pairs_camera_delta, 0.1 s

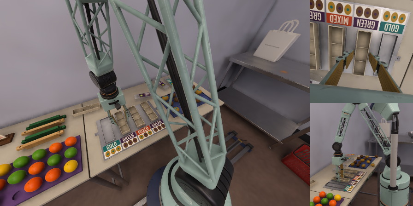R -232 117 709, 0 69 72, -87 36 -34, 66. Base. Head -30 46. Camera 1493, 0 -69 -72

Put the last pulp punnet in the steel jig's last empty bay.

position x=+0 y=-7 z=-7 rotation rx=+0.1 ry=+0.0 rz=+0.0
